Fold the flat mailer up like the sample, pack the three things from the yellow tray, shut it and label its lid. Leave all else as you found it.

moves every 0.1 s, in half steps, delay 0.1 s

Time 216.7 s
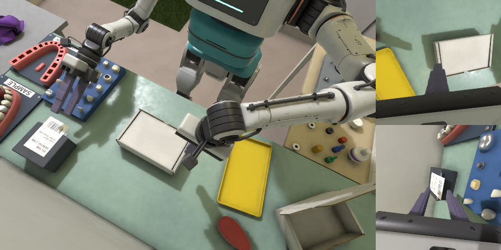C566 R408654324459542419519591538045e454660442 L510648296484598508413482546000e593574306

R484514472
R487512473500496500500
R491510477
R494508485
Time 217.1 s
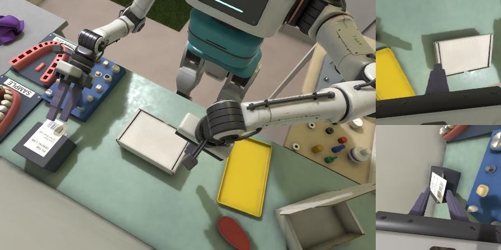C566 R405656318463542417517591539045e451658439 L510648296484598508413482546000e593574306

R498506492
hold
hold
R498500501500500500495
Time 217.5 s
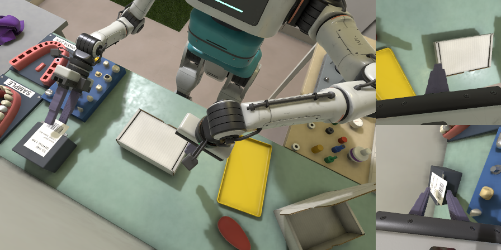C566 R405657317463542417517591538045e451658439 L510648296484598508413482546000e593574306

hold
hold
hold
R500500500500500500495
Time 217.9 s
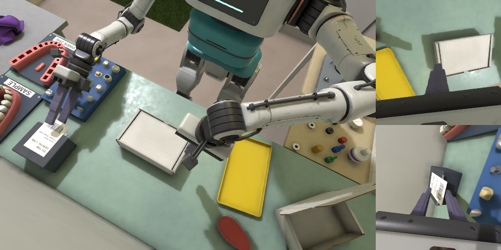C566 R404657317463542417517591538040e451658439 L510648296484598508413482546000e593574306

hold
R500500500500500500495
hold
R500500500500500500495
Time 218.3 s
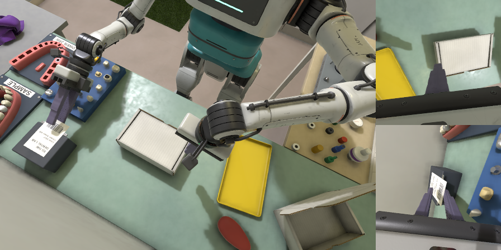C566 R404657317463542417517591538030e451658439 L510648296484598508413482546000e593574306

hold
R500500500500500500495
hold
R500500500500500500495
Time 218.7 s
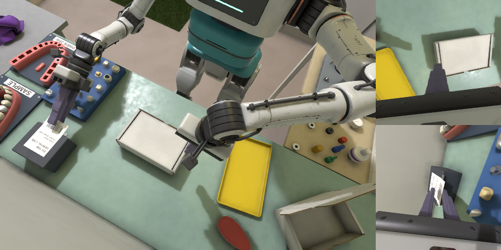C566 R404657317463542417517591538020e451658439 L510648296484598508413482546000e593574306

hold
R500500500500500500495
hold
R500500500500500500497
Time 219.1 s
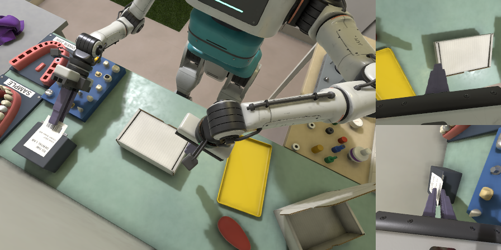C566 R404657317463542417517591538010e451658439 L510648296484598508413482546000e593574306

hold
R500500500500500500497
hold
hold
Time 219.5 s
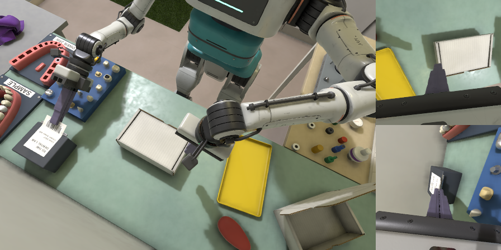C566 R404657317463542417518591538000e451658439 L510648296484598508413482546000e593574306

hold
hold
hold
R503498501
hold
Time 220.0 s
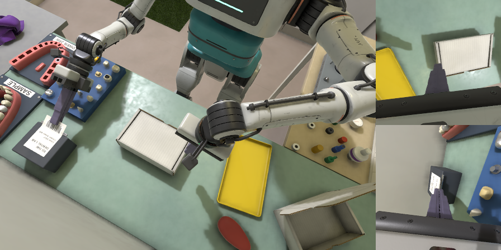C566 R404657317463542417518591538000e451658439 L510648296484598508413482546000e593574306

hold
R507482508
R510462517
R511450523
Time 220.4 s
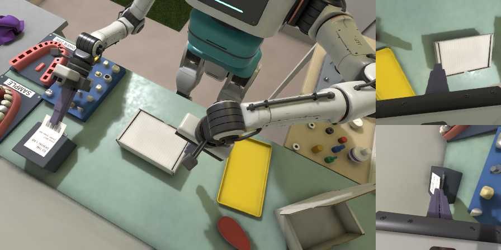C566 R405654318463542417517591538000e450658439 L510648296484598508413482546000e593574306

R512450525e490494503
R513448527
R515454526
R507472517
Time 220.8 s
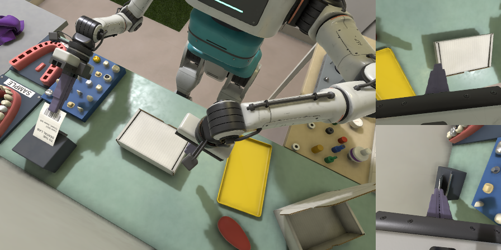C566 R408643324463542417517591538000e448656441 L510648296484598508413482546000e593574306

hold
R500500500
hold
R504500500500498500500
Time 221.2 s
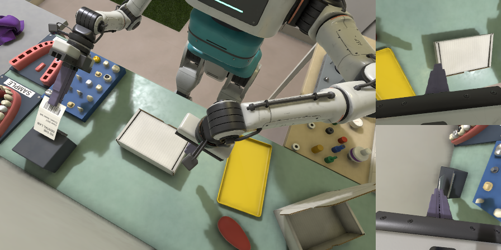C566 R409641325463542417517591539000e448656441 L510648296484598508413482546000e593574306

R527500494500484500500
R551500489500470500500
R560500488500464500500
R562500487500462500500e478480518
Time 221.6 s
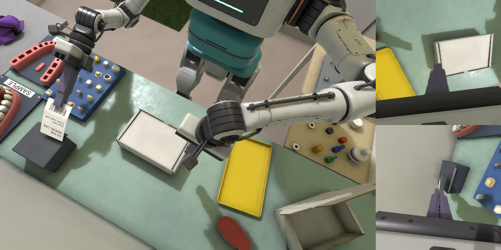C566 R416641324476542413511591541000e444653445 L510648296484598508413482546000e593574306

R562500487500462500500e478480510
R562500487500462500500e478480506
R563500489502460499500e478482499
R563500489501460497500
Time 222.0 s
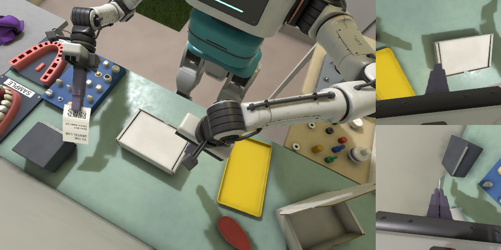C566 R430641321501542409499591542000e440649446 L510648296484598508413482546000e593574306

R562500487499462498500
R564500486500462500500
R565500488500462500500
R563498489500462500500
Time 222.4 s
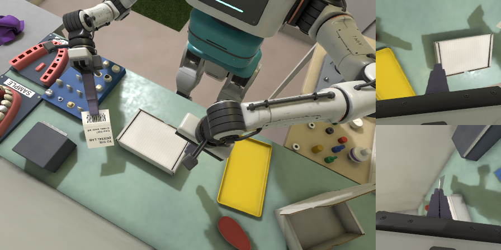C566 R443641318527542414487591540000e436646441 L510648296484598508413482546000e593574306

R563500489500462500500
R562500487500462500500
R562500487500462500500e505498444
R562500487500462500500e509496439
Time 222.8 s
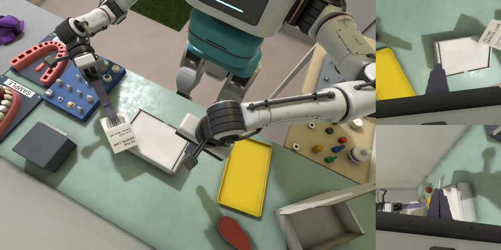C566 R457641315551542425476591535000e436645431 L510648296484598508413482546000e593574306

R562500487500464500500e508492438
R563500489500464500500
R563500489502462499500
R560502488503462501500
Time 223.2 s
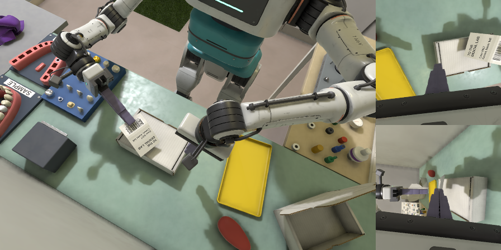C566 R471641312570542442468591527000e438643417 L510648296484598508413482546000e593574306

R552514490501464502500
R538530498500468500500 L497502502
R505556509500480500500 L476510514
R472572516 L452520525
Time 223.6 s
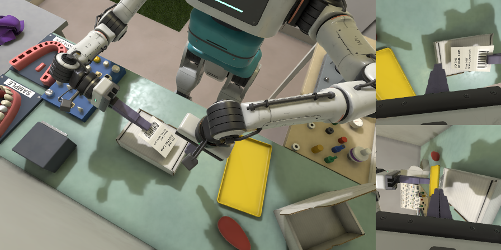C566 R481645311582542462462591518000e441640407 L509648296484598508413482546000e591574306

R463568519 L436526533
R470548515 L432528535
R483526507 L444536530e442512508
R495508503 L457542522
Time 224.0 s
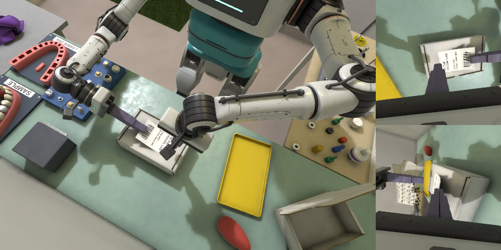C566 R474658314583542463462591517000e440642410 L496654303485598508413483546000e578577307

L477542511
R500500500 L493536504
L500522500
hold
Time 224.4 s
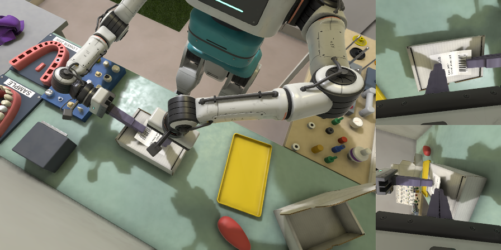C566 R474658315582542463461591518000e440642411 L491662306484598508413482546000e575580307

hold
R500500500500500500513
hold
hold
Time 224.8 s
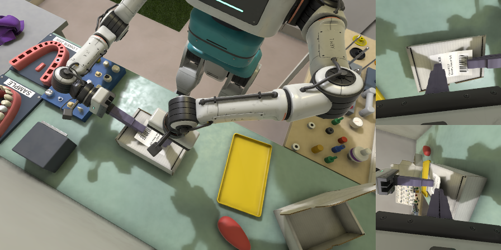C566 R474658315582542462461591517000e440642411 L491662306484598508413482546000e575580307

hold
hold
hold
R494500501
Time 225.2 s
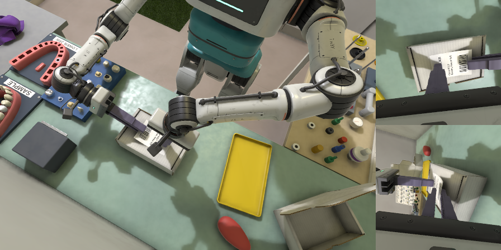C566 R474658315582542462461591517013e440642411 L491662306484598508413482546000e575580307

R470494515
R443488529
R425492539
R425504539
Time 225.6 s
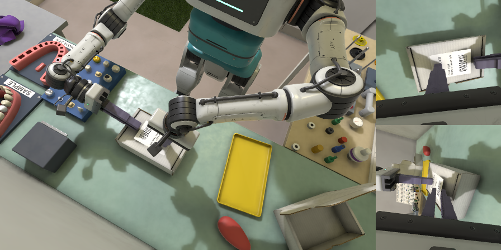C566 R466657319582542462461591517013e436640414 L491662306484598508413482546000e575580307

R456524521
R494536501e510512497 L497506502
R509530495 L471506514
L444506530
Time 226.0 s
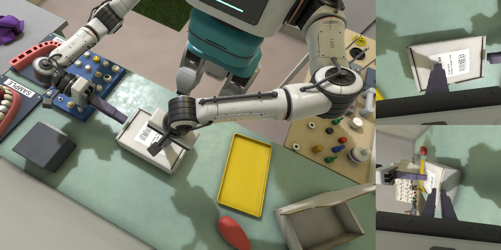C566 R459662323583542462462591517013e436641415 L491662306484598508413483546000e573581308

L424506544500502500500e427508526
L424506544e426506532
L424506544e428510535
L429506541e435512535
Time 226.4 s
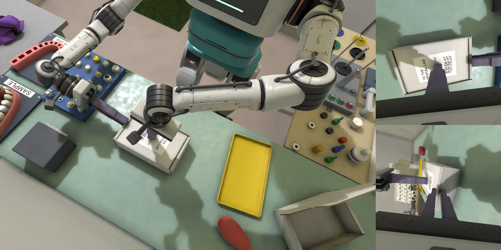C566 R458662323582543462461590518013e436640415 L477662313486599507413484546000e558582315

L453506527502502503500
hold
hold
hold
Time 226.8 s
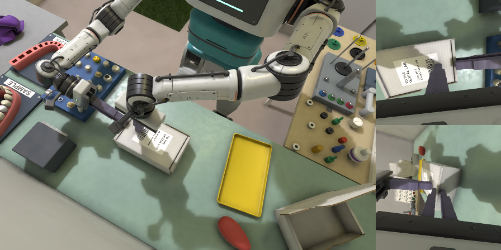C566 R458662323582543462461590518013e436640415 L469662317485599507413484546000e553583318

R491480505 L499474503
R479460512 L508446498
R474442515 L535438480
R479434512500500500527 L560448468502500499540
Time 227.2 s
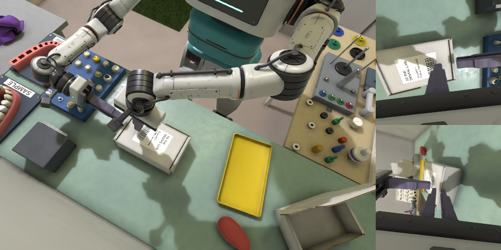C566 R455657325582542462461591518013e434638416 L471655317485599508413483547000e557578316

R482436508 L572456461e567470472
R487446505 L573458462e572470477
R493468504 L567460468e565476481
L556468472e555482487
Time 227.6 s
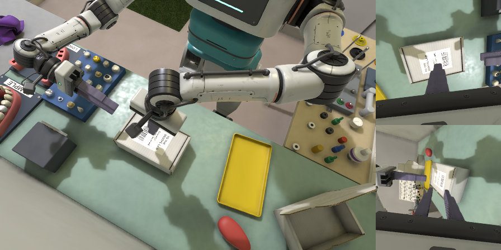C566 R452644326582543462461590518040e431634416 L486645308485598508413483547010e572572310

R500500500 L531482482
L510494494
L500500500
L500500500500500500500
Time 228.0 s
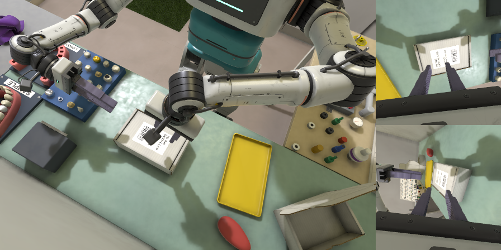C566 R452644327582542462461591518040e431634416 L492641305485599508413483547040e576571309

hold
R500500500
L498502501
hold
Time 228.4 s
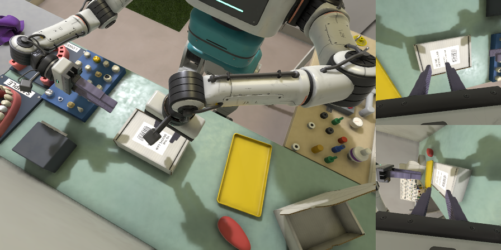C566 R452644327582542462461591517040e431634416 L492641305485599508413483547040e576571309

hold
hold
hold
hold
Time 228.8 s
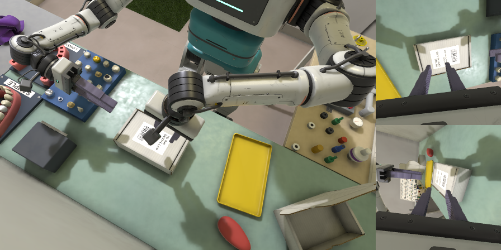C566 R452644327582542462461591517040e431634416 L492642305485599508413483547040e576571309

hold
hold
hold
hold
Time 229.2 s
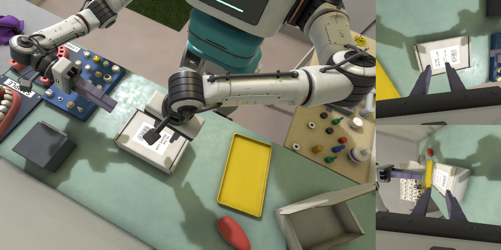C566 R452644327582542462461591517040e431634416 L492642305485599508413483547040e576571309

done
